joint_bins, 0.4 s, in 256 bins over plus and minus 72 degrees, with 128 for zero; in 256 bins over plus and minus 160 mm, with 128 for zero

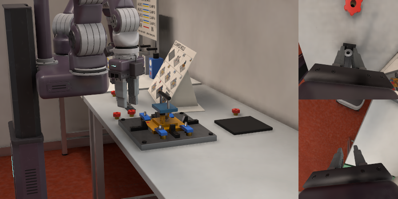R joints 81 8 15 126 0 31 -20, 108 -474 252, 0 -1 -100, 87 49 0, 34. L joints 43 45 37 84 0 14 -136, 336 447 21, 0 0 -100, 100 -4 0, 25. Torso joints 823. Base. Camera -238 -1699 592, 31 92 -26, 95 -32 -1

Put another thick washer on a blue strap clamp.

128 128 128 128 128 128 128 93 128 123 128 131 128 130 128 40 128 128 128 128
